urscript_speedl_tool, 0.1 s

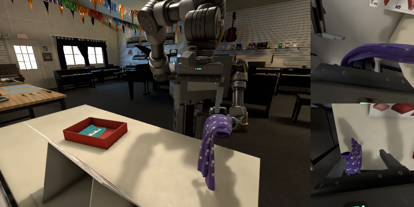R 117 137 398, 0 100 0, -93 0 36, 100. L 204 225 417, -36 -15 -92, -1 99 -15, 4. Base. Camera 1254, -1 30 95, 100 2 0

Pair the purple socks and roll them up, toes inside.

speedl(in_tool([0.000, 0.000, 0.000, 0.00, 0.00, 0.00]), a=5) # right
rq_move(23) # right
speedl(in_tool([-0.003, 0.007, 0.002, 0.05, -0.01, -0.33]), a=5) # left
rq_move(255) # left
set_base([0.000, 0.000, 0.00])
